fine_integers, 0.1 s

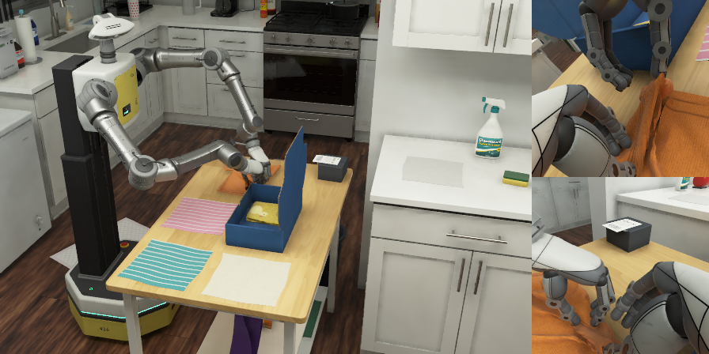R 684 -82 75, -23 48 -85, 91 42 0, 27, tips 15 30 134, 24 73 135, 6 73 135, -11 74 131. L 690 0 19, -5 -7 -100, -79 61 0, 15, tips 16 -35 134, 24 -66 135, 6 -66 135, -11 -67 131. Base. Camera 1223 -2333 1245, -19 87 -45, 98 21 0
68356,-8175,7481,-14220,-22244,-4048,2750,1509,2961,13442,2439,7344,13549,616,7316,13491,-1126,7424,13100,68971,30,1900,13506,-27488,569,1518,1593,-3459,13406,2412,-6622,13512,626,-6570,13471,-1112,-6707,13133,0,0,0

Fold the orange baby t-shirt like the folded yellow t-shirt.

68296,-8444,7796,-14078,-22001,-4186,3064,1504,2613,13506,2437,7351,13547,614,7323,13488,-1123,7421,13083,68946,51,1026,13501,-27488,584,1734,1584,-3552,13397,2506,-6856,13593,626,-7071,13771,-1115,-6769,13136,-8,4,-1
